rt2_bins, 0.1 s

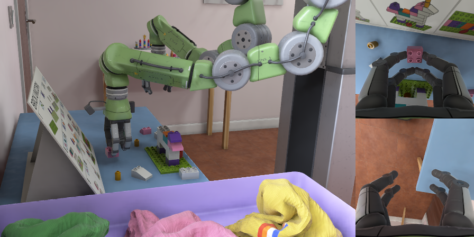R 262 -536 100, 0 0 -100, 98 17 0, 70, tips 18 -43 147, 18 44 147, -18 43 147, -18 -43 146. L 533 -53 47, 0 0 -100, 6 -100 0, 25, tips 18 20 146, 18 -21 146, -18 -5 141, -18 5 141. Base. Camera 749 996 460, -34 -90 -29, -94 35 3

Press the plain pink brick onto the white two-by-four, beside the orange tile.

0 128 128 128 128 128 128 113 128 128 128 128 128 128 128 128 128 128 128 128 119 126 141 128 128 151 235 128 128 128 128 128 128 128 128 128 128 128 128 128 128 128
